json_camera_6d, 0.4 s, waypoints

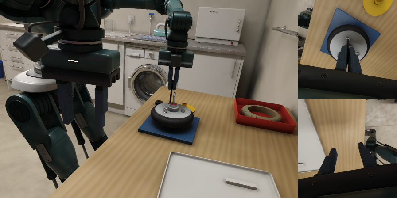R -112 34 363, -8 92 38, -98 -15 15, 49. L 80 -45 722, -7 92 38, 99 10 -6, 5. Base. Camera 371, 6 -92 -38
{"right": {"position": [-0.112, 0.034, 0.363], "rotation": [-0.194, 0.361, -0.912, -0.978, -0.146, 0.150], "gripper": 0.049}, "left": {"position": [0.080, -0.045, 0.722], "rotation": [0.094, -0.370, 0.924, 0.993, 0.102, -0.060], "gripper": 0.005}, "base": [0.000, 0.000, 0.000]}

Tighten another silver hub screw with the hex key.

{"right": {"position": [-0.112, 0.034, 0.363], "rotation": [-0.194, 0.361, -0.912, -0.978, -0.146, 0.150], "gripper": 0.049}, "left": {"position": [0.078, -0.046, 0.724], "rotation": [0.857, -0.138, 0.497, 0.511, 0.364, -0.779], "gripper": 0.000}, "base": [0.000, 0.000, 0.000]}
